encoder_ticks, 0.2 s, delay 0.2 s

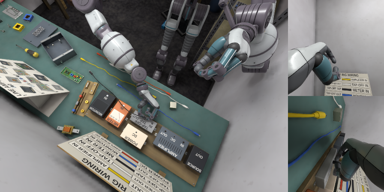R joints 73 41 -93 97 -22 -22 18, 773 -34 858, 90 -2 -43, 2 100 0, 0, tips 20 42 133, 28 66 138, 9 56 79. L joints 50 29 -23 134 10 -64 62, 687 70 1310, 68 -51 -52, -69 -21 -70, 5, tips 24 -40 133, 27 -77 135, 8 -54 93. Torso joints 529. Base. Camera 908 -16 1650, -32 -9 -94, -33 94 3
2883,2510,994,3156,1797,1795,2251,0,20,42,133,28,66,138,9,56,79,2617,2377,1784,3570,2163,1319,2752,5,24,-40,133,27,-77,135,8,-54,93,529,0,0,2048

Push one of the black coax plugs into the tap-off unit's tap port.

2886,2514,993,3162,1800,1792,2249,0,25,54,127,30,50,127,9,56,79,2620,2376,1784,3571,2163,1317,2751,5,24,-39,134,26,-77,135,9,-54,93,528,0,0,2048
